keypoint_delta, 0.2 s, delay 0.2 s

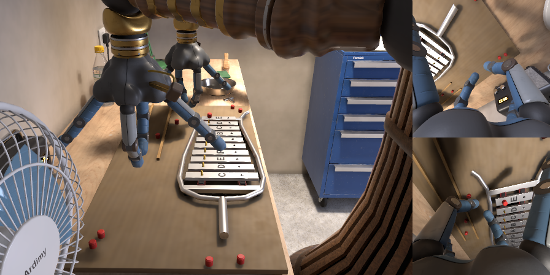R -55 401 1077, 0 100 0, 52 0 -85, 22, tips 0 -21 179, 146 0 157, 0 21 179, -146 0 158. L -121 320 588, 0 100 0, -2 0 -100, 23, tips 0 21 179, 146 0 157, 0 -21 179, -143 0 160. Base. Camera 499, 0 44 90, 100 0 0

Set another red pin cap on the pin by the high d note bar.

R460519510502501502495501498t500500500i500500500m500500500r500500500 L500500500500500496500500505t500500500i501500500m500500500r497500497 B500500500
